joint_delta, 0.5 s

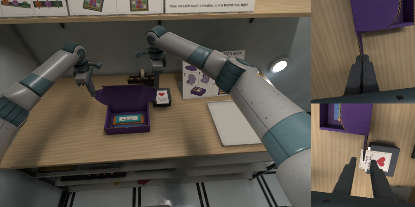R joints 75 11 -73 64 70 -96 -40, 735 -52 1034, 1 0 -100, 100 -1 1, 30. L joints 64 31 -57 69 62 -98 -60, 734 296 983, 0 0 -100, -100 0 0, 2. Torso joints 854. Base. Camera 136 -4 1575, 65 -5 -76, -7 -100 0

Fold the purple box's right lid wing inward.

R470486489459478540471500 L500500501500501500500498 B500500500
